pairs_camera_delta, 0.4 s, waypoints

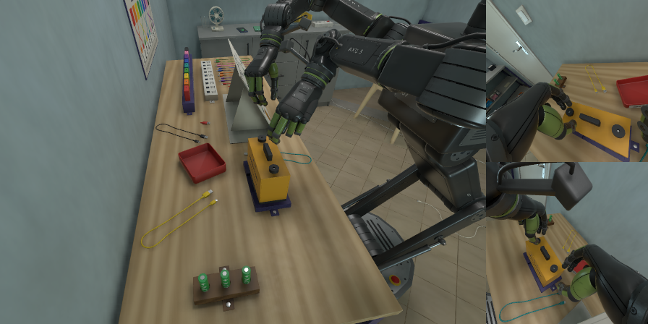R 73 -186 701, 21 84 50, -71 48 -51, 29, tips 16 25 124, 23 69 125, 6 70 124, -10 40 65, -21 39 59. L 93 -72 610, -18 68 71, 57 -52 64, 29, tips 16 -26 124, 23 -69 125, 6 -70 124, -10 -40 65, -21 -39 59. Base. Camera 566, 0 -74 -67

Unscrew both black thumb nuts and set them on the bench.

R: position x=-15 y=+79 z=-1 rotation rx=-2.6 ry=-4.2 rz=-4.9 grip=+7 thumb thumb_x=+0 thumb_y=-4 thumb_z=+1 index index_x=+0 index_y=+3 index_z=+0 middle middle_x=+0 middle_y=+2 middle_z=+0 ring ring_x=+0 ring_y=+0 ring_z=+0 little little_x=+1 little_y=+0 little_z=+1 | L: position x=-7 y=+57 z=-11 rotation rx=+4.7 ry=-21.3 rz=-13.0 grip=+8 thumb thumb_x=+0 thumb_y=+5 thumb_z=+0 index index_x=+0 index_y=-3 index_z=+0 middle middle_x=+0 middle_y=-3 middle_z=+1 ring ring_x=+0 ring_y=+0 ring_z=+0 little little_x=+1 little_y=+0 little_z=+1 | base forward=+0 left=+0 turn_left=+0.0
